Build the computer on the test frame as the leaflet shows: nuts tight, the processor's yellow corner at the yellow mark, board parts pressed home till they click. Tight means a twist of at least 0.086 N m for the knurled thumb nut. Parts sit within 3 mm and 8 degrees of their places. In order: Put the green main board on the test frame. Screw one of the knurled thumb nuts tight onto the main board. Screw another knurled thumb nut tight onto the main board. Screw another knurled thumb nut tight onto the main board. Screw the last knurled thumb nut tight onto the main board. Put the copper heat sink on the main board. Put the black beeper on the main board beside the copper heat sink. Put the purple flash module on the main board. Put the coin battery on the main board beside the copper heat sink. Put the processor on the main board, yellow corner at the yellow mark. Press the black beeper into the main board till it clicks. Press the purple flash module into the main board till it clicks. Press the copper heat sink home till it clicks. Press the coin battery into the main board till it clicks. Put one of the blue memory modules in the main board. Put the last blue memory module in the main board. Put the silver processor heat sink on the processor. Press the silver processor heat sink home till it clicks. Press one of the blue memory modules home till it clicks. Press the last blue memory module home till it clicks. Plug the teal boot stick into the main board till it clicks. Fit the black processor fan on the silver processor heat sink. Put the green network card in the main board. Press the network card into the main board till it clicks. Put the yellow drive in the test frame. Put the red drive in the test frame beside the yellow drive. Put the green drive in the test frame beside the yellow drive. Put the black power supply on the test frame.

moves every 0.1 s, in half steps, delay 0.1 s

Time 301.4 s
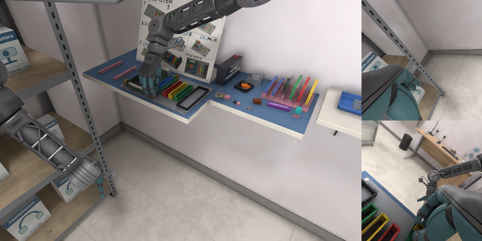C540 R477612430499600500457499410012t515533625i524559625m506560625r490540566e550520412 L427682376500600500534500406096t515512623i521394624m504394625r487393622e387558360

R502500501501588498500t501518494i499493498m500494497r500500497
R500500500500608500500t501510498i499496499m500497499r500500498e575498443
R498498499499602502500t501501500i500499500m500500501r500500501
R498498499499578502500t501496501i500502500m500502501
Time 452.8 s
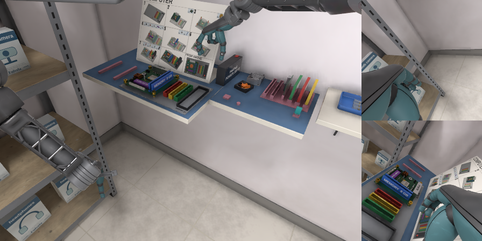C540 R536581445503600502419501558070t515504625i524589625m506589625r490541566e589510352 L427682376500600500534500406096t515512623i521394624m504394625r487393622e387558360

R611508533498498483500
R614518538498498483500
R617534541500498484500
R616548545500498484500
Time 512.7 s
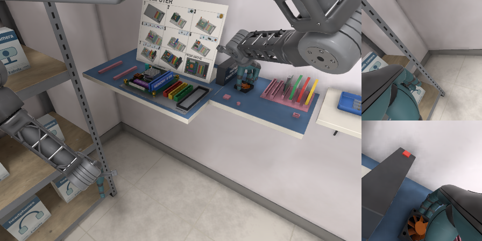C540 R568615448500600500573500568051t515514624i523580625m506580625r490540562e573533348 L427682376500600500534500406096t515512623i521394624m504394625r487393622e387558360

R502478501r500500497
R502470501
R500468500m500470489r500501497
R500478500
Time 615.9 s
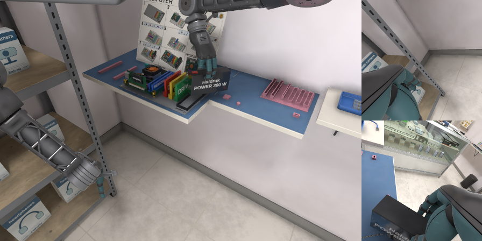C540 R523592428502599511543509410034t515523624i523573626m505572625r490543556e574513395 L427682376500600500534500406096t515512623i521394624m504394625r487393622e387558360

R461500483501438498500e478468552
R464500486500450500500e476472545
R470500488500462500500e478476538
R479500492500476500500e482482528
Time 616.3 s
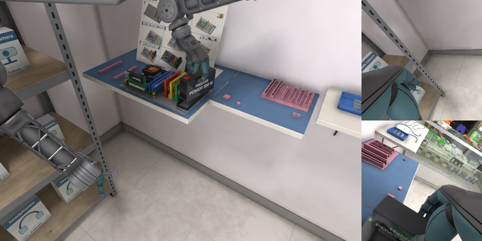C540 R515593425497599511576509436034t515523624i522573626m504572625r490543556e569507405 L427682376499600500534500406096t515512623i521394624m504394625r487393622e387558360

R487502494500486500500e486488521
R494500498500494500500
hold
hold
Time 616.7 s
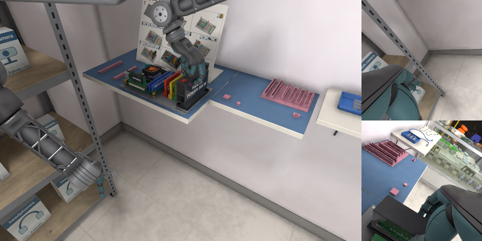C540 R513594424497599510582509443034t515523624i522573626m504572625r490543556e567506407 L427682376500600500534500406096t515512623i521394624m504394625r487393622e387559360

R500494500
hold
hold
R502502499502498494500
R504508499503496490500
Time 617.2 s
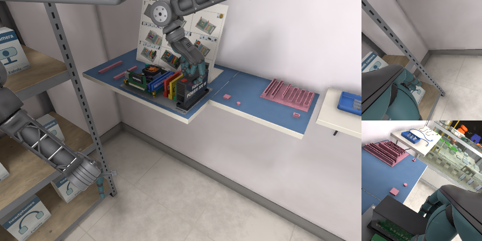C540 R513594424497599510582509443034t515523624i522573626m504572625r490543556e567506408 L427682376500600500534500406096t515512623i521394624m504394625r487393622e387558360

R502508499
R502506501
R502506501t504547477m501476490
R500506500
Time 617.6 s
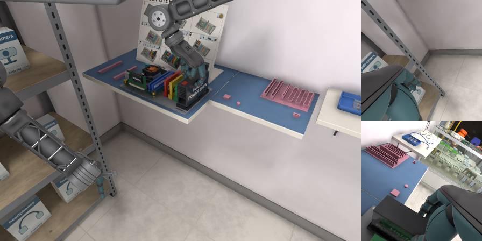C540 R513596424500599511583506445034t515523624i522573626m504572625r490543556e565508408 L427682376500600500534500406096t515512623i521394624m504394625r487393622e387558360

hold
hold
R500496500501500498500
hold
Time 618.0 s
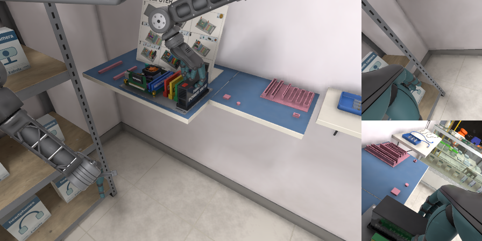C540 R513597424500599511583506445034t515523624i522572626m506572625r490543556e565508408 L427682376500600500534500406096t515512623i521394624m504394625r487393622e387559360

hold
R500498500
R499500502
R500504500
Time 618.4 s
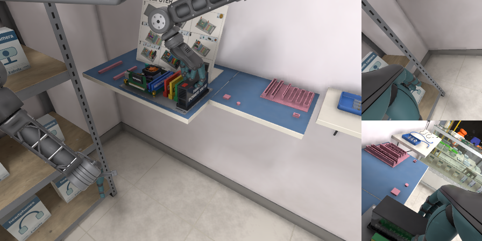C540 R513598424501599511583505444034t515523624i522572626m506572625r490543556e564508409 L427682376500600500534500406096t515512623i521394624m504394625r487393622e387559360

R500506500
hold
hold
R499502502500500500500t502537485i499479493m500481493
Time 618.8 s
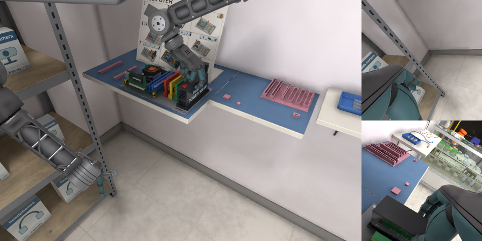C540 R513599424501599511583505444034t515523624i522572626m506572625r490543556e564509409 L427682376500600500534500406096t515512623i521394624m504394625r487393622e387558360

R499500502t500513497i500493498m500493498
Rt500499500i500501500m500501500
R499496502t500497500i499503500m500503500
R500486500t500495500i499505500m500504500
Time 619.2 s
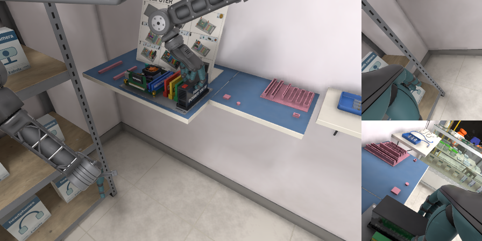C540 R513599424501599511583505444039t515521624i523575626m506575625r490543556e564509409 L427682376500600500534500406096t515512623i521394624m504394625r487393622e387559360

R498472499t500490500i500508500m500508500r500498504
R498454499t500493500m500508500r500497506e509472506
R495438495t500497500i501501500m500504500r500498508e509452515
R490428485t500501500i501496500m500497500e506446518
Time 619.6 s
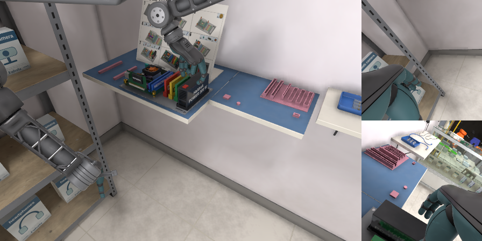C540 R513590423501599511583506445054t514514624i523582626m506583625r490540562e566503410 L427682376500600500534500406096t515512623i521394624m504394625r487393622e387558360

R481426470m500495500r500500504e501444521
R471428459e492456521
R467434454e483454526
R469446459t500501500e484464523
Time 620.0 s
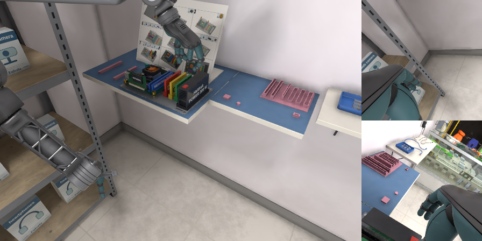C540 R507575416501599512583506445048t515515625i523578626m506579625r490540566e565493414 L427682376500600500534500406096t515512623i521394624m504394625r487393622e387558360

R480460468e490476514
R488478482
hold
hold
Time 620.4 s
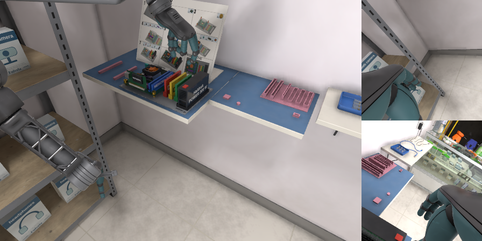C540 R504569411501599511583505445048t515516625i523578626m506579625r490540566e563490416 L427682376500600500534500406096t515512623i521394624m504394625r487393622e387558360

hold
hold
hold
hold
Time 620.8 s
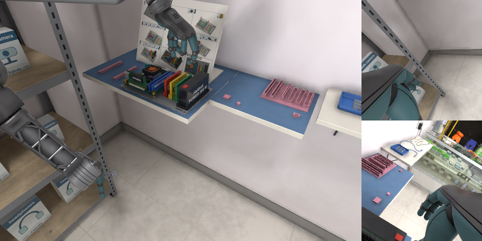C540 R505569412501599511583505445048t515516625i523578626m506579625r490540566e563490416 L427682376500600500534500406096t515512623i521394624m504394625r487393622e387558360

hold
hold
hold
hold
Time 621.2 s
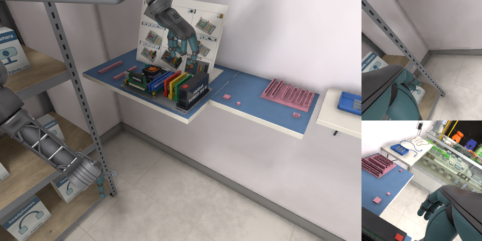C540 R505569412501599511583505444048t515516625i523578626m506579625r490540566e563490416 L427682376500600500534500406096t515512623i521394624m504394625r487393622e387558360

done
